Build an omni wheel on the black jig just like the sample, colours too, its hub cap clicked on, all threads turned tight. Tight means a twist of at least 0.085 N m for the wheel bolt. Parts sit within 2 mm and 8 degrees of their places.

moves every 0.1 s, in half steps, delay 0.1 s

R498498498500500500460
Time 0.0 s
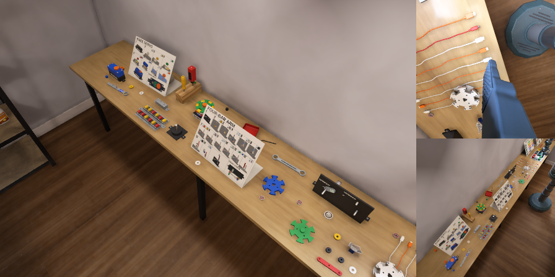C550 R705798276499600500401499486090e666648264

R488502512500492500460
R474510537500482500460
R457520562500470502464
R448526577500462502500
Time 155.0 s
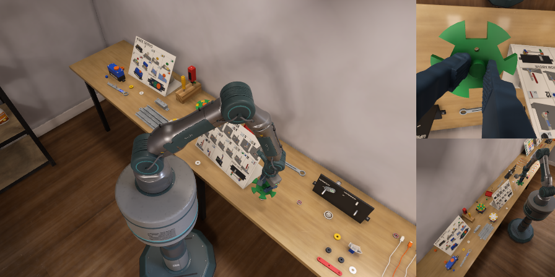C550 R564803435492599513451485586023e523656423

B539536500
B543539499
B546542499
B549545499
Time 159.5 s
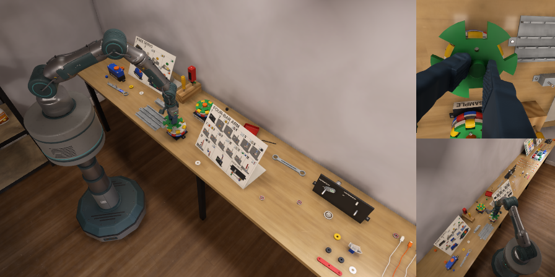C550 R445821562492599513451485586023e396679545

R505532505
R498514498
hold
hold
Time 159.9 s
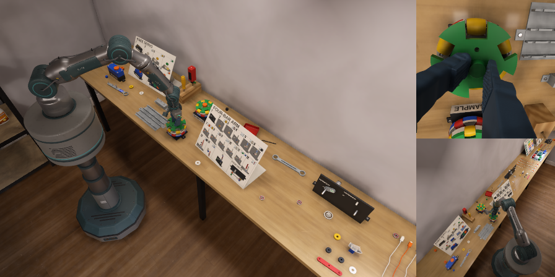C550 R448829565493599514451485586023e398686547

R498504500
R498510500500500502500
R496510501
R498504498
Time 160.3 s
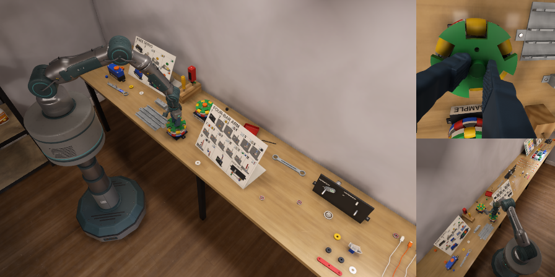C550 R448830565492599514451484586023e399688547

R498502498
R498502498500498500500
R498502498500500500500
R498502498500504500500
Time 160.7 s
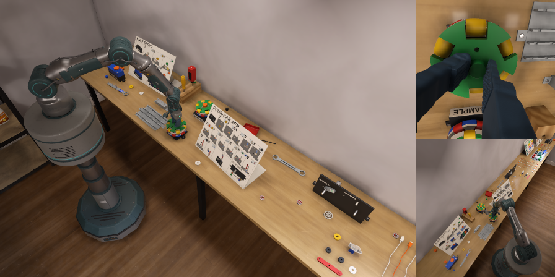C550 R448831565492599514451484586023e399689547

R498500498500502500500
R498500498502498500500
R498502498
R498502498500500498500
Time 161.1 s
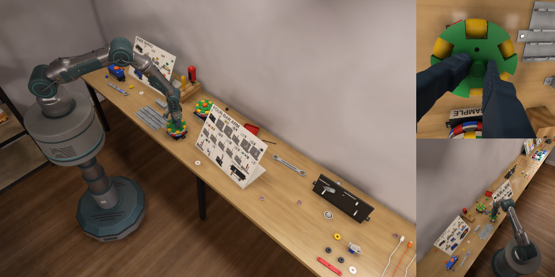C550 R447832565492599514451484586023e399689547

hold
hold
hold
R500498498500500500510
R500498498500500500503
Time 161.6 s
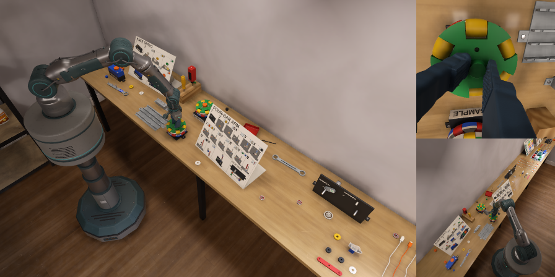C550 R447832565492599514451484586023e399690547

R498494498
R498474498
R495454505500496500500
R480458542498478498500
